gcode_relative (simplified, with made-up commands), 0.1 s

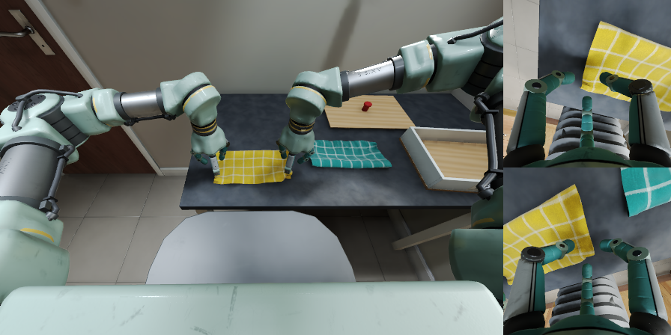R 448 -129 822, 3 -2 -100, -79 -61 -1, 44, tips 0 -30 146, 26 15 147, -26 15 147. L 445 114 823, 4 3 -100, 74 -67 1, 45, tips 0 30 147, 26 -15 147, -27 -15 147. Base. Camera 98 -1 1279, 58 -1 -81, -1 -100 0

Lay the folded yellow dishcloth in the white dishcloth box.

T1 G91 G1 X14.7 Y2.6 Z6.5 A-0.1 B0.3 C3.2 S44.7
T2 G91 G1 X15.1 Y-3.1 Z6.7 A0.0 B0.1 C-2.9 S45.1
